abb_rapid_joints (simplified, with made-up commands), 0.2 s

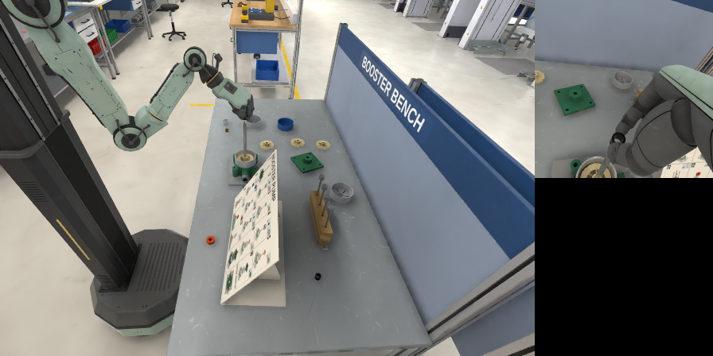R joints -22 7 130 -20 -99 48, 558 143 288, 17 26 -95, 86 -50 2, 5, tips 20 38 148, 21 70 150, 8 54 76, -13 52 67. Torso joints 781. Base. Camera 565 -767 808, 8 73 -68, 100 -6 4
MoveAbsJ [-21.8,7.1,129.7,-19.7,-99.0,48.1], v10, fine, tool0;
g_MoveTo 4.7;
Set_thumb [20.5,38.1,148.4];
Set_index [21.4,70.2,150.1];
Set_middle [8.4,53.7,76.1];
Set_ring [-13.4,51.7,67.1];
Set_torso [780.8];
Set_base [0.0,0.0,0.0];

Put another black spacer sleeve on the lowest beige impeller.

MoveAbsJ [-21.5,6.5,129.0,-19.5,-97.7,48.4], v40, fine, tool0;
g_MoveTo 0.0;
Set_thumb [21.5,44.9,146.5];
Set_index [22.4,63.9,148.2];
Set_middle [8.3,53.1,76.4];
Set_ring [-13.4,51.2,67.5];
